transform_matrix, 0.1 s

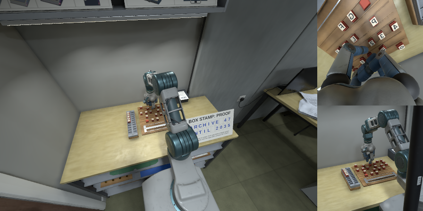R 679 36 71, 0 -3 -100, 99 14 -1, 21, tips 0 -20 157, -23 0 97, 0 20 157, 15 0 129. Base. Camera 19 143 753, 68 -17 -71, -24 -97 0
matrix: -0.140 0.990 -0.003 0.679 0.990 0.140 -0.027 0.036 -0.026 -0.007 -1.000 0.071; gripper: 0.021; thumb: 0.000 -0.020 0.157; index: -0.023 0.000 0.097; middle: 0.000 0.020 0.157; ring: 0.015 0.000 0.129
base: 0.000 0.000 0.000

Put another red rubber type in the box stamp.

matrix: -0.574 0.819 0.000 0.703 0.818 0.574 -0.015 -0.018 -0.012 -0.009 -1.000 0.071; index: -0.023 0.000 0.098; ring: 0.018 0.000 0.125
